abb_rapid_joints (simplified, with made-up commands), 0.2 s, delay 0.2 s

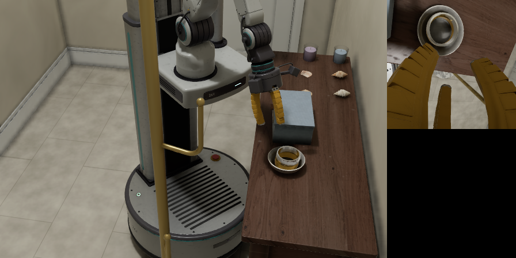R joints 2 19 129 7 98, 474 -13 154, 42 -1 -91, 90 -16 41, 50. Torso joints 438. Camera 1238 -798 970, -65 44 -62, 56 83 -1
MoveAbsJ [1.8,19.4,129.2,6.7,97.5], v10, fine, tool0;
g_MoveTo 49.6;
Set_torso [437.5];

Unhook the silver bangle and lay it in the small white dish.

MoveAbsJ [1.8,9.9,133.1,12.2,97.5], v200, fine, tool0;
g_MoveTo 100.8;
